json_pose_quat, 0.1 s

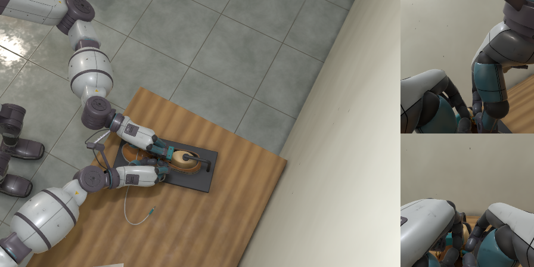R 790 -81 89, 32 62 -72, 95 -20 25, 0, tips 24 45 133, 28 69 135, 9 56 79. L 795 -56 101, 64 -11 -76, -75 16 -65, 0, tips 24 -48 133, 28 -65 135, 9 -55 81. Base. Camera 935 -516 1613, -2 35 -94, 98 19 5
{"right": {"position": [0.790, -0.081, 0.089], "rotation": [0.133, -0.691, -0.619, -0.350], "gripper": 0.000, "thumb": [0.024, 0.045, 0.133], "index": [0.028, 0.069, 0.135], "middle": [0.009, 0.056, 0.079]}, "left": {"position": [0.795, -0.056, 0.101], "rotation": [0.228, -0.593, 0.728, -0.258], "gripper": 0.000, "thumb": [0.024, -0.048, 0.133], "index": [0.028, -0.065, 0.135], "middle": [0.009, -0.055, 0.081]}, "base": [0.000, 0.000, 0.000]}

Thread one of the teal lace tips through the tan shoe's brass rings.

{"right": {"gripper": 0.004, "thumb": [0.024, 0.041, 0.133], "index": [0.027, 0.076, 0.135], "middle": [0.009, 0.056, 0.086]}, "left": {"position": [0.796, -0.056, 0.102], "rotation": [0.228, -0.594, 0.727, -0.259], "thumb": [0.025, -0.057, 0.129], "index": [0.029, -0.058, 0.131]}}
